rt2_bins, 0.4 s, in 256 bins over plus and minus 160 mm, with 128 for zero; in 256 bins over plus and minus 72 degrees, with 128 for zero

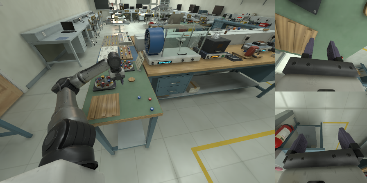R 363 -514 236, 0 0 -100, 0 100 0, 94. L 243 603 95, -1 0 -100, 100 7 -1, 41. Base. Head 69 45. Camera 189 76 511, 25 67 -70, 93 -36 0

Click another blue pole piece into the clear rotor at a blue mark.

0 128 128 128 128 128 128 0 188 70 117 128 128 128 143 128 128 128 128 128
